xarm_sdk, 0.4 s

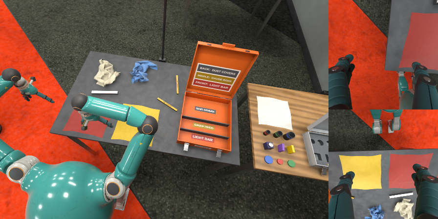R 368 -52 260, 0 0 -100, 0 100 0, 126, tips 0 -75 146, 12 74 147, -12 74 147. L 496 376 187, 0 0 -100, 0 -100 0, 126, tips 0 75 145, 12 -74 147, -12 -74 147. Base. Camera 62 -419 1124, 46 2 -89, 14 -99 5
right.set_servo_cartesian([367.7, -52.1, 259.7, 180.0, 0.0, 179.9])
right.set_gripper_position(850)
right.move_thumb(0.0, -74.9, 145.6)
right.move_index(11.5, 73.6, 146.7)
right.move_middle(-11.5, 73.6, 146.7)
left.set_servo_cartesian([495.7, 375.6, 186.8, 180.0, 0.0, 0.1])
left.set_gripper_position(850)
left.move_thumb(0.0, 75.1, 145.4)
left.move_index(11.5, -74.1, 146.5)
left.move_middle(-11.5, -74.1, 146.5)
base.move(0.0, 0.0, 0.0)

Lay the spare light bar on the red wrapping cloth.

right.set_servo_cartesian([368.2, -52.5, 259.6, 180.0, 0.0, 179.9])
left.set_servo_cartesian([496.0, 375.2, 186.6, 180.0, 0.0, 0.1])
base.move(16.1, 44.3, -0.9)
